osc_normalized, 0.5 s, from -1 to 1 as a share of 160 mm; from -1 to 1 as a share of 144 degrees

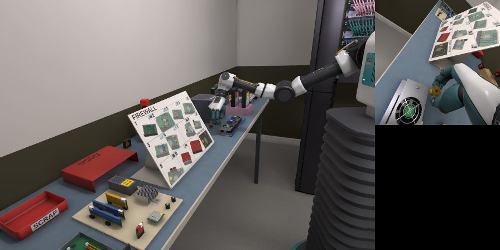R 606 -300 69, 0 1 -100, 47 88 0, 19, tips 14 30 124, 23 64 125, 7 64 125, -10 43 56, -22 42 51. Base. Camera 563 857 479, 18 -92 -34, -98 -16 -6

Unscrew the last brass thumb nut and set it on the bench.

[0.287, -0.121, -0.233, -0.001, 0.000, -0.227, 0.93, 0.001, 0.032, -0.013, 0.001, -0.017, -0.006, -0.003, -0.024, -0.009, 0.000, 0.000, 0.000, 0.000, 0.000, 0.000, 0.000, 0.000, 0.000]
